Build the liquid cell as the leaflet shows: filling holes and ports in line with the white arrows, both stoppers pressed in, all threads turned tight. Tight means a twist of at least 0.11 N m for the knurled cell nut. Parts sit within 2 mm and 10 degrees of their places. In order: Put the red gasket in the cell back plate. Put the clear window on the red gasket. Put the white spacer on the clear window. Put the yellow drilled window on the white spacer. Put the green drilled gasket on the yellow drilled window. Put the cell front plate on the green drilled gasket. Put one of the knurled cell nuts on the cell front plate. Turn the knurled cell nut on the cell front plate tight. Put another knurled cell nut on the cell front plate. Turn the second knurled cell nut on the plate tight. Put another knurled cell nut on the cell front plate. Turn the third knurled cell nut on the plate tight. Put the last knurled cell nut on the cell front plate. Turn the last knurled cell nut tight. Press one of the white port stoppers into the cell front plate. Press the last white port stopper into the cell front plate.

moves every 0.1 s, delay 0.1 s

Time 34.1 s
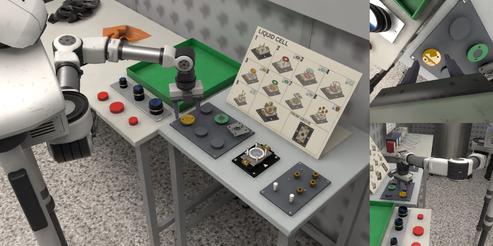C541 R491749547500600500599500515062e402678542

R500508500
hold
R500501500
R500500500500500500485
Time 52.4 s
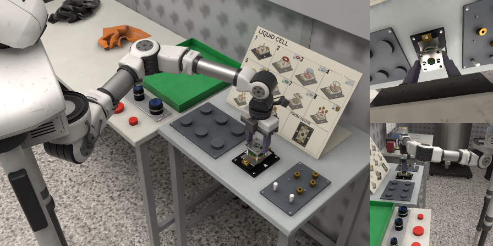C541 R547742500500600500566500424055e463678533

hold
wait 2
R500502500
R500505500500499500500
R500509500
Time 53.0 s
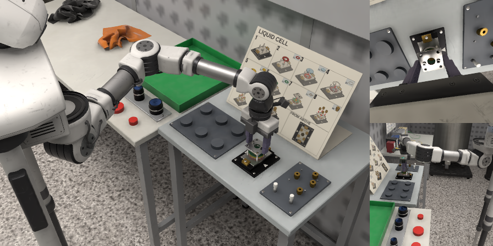C541 R547743500500600500566500425055e463678533

R500510500
R500509500
R500506500
R500503500
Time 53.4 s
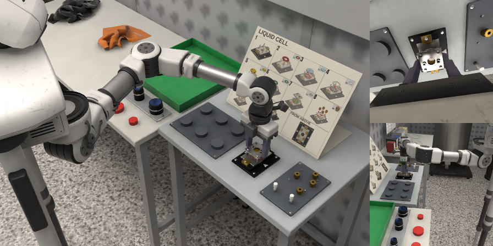C541 R547747500500600500566500425055e463680533

hold
hold
R500500500500500500512
hold
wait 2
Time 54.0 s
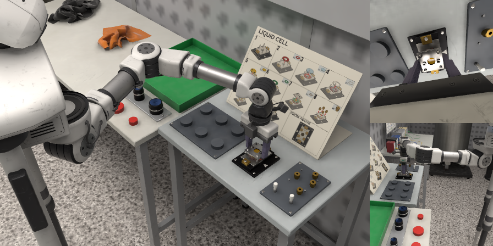C541 R547747500500600500566500425055e463680533

hold
hold
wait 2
R500494500
R501488500500499500460
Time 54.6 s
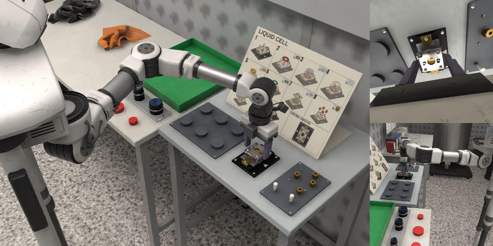C541 R547746500500600500566500425067e463680533

R503484498500492500460
R506486495500484500460
R510491492500473500500
R513496489500465500472
